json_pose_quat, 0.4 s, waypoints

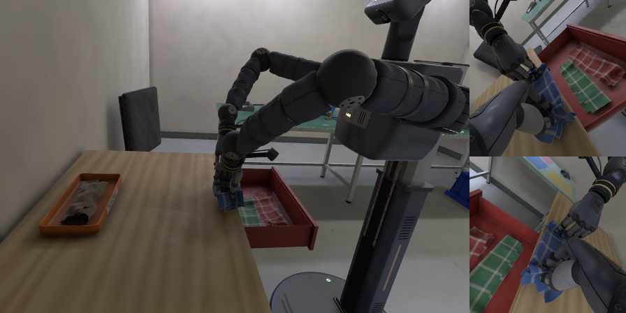R 478 -123 862, 0 2 -100, 9 100 2, 1, tips 14 33 125, 22 48 125, 3 49 126, -13 47 122, -27 49 109. L 491 12 862, 0 -2 -100, 8 100 -2, 1, tips 15 -33 125, 21 -49 125, 3 -49 126, -13 -48 122, -27 -49 109. Base. Camera 650 769 1279, -19 -91 -36, -98 17 9
{"right": {"position": [0.478, -0.123, 0.862], "rotation": [0.000, -0.043, -0.999, -0.011], "gripper": 0.001, "thumb": [0.014, 0.033, 0.125], "index": [0.022, 0.048, 0.125], "middle": [0.003, 0.049, 0.126], "ring": [-0.013, 0.047, 0.122], "little": [-0.027, 0.049, 0.109]}, "left": {"position": [0.491, 0.012, 0.862], "rotation": [0.001, 0.041, 0.999, -0.008], "gripper": 0.001, "thumb": [0.015, -0.033, 0.125], "index": [0.021, -0.049, 0.125], "middle": [0.003, -0.049, 0.126], "ring": [-0.013, -0.048, 0.122], "little": [-0.027, -0.049, 0.109]}, "base": [0.000, 0.000, 0.000]}

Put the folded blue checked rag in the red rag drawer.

{"right": {"position": [0.386, -0.189, 0.834], "rotation": [-0.001, -0.035, -0.999, -0.008], "gripper": 0.000, "thumb": [0.017, 0.054, 0.118], "index": [0.020, 0.039, 0.121], "middle": [0.004, 0.043, 0.123], "little": [-0.027, 0.050, 0.109]}, "left": {"position": [0.396, -0.054, 0.834], "rotation": [-0.002, 0.030, 1.000, -0.008], "gripper": 0.000, "thumb": [0.017, -0.054, 0.117], "index": [0.020, -0.039, 0.121], "middle": [0.004, -0.043, 0.122], "ring": [-0.012, -0.047, 0.122], "little": [-0.028, -0.049, 0.110]}}
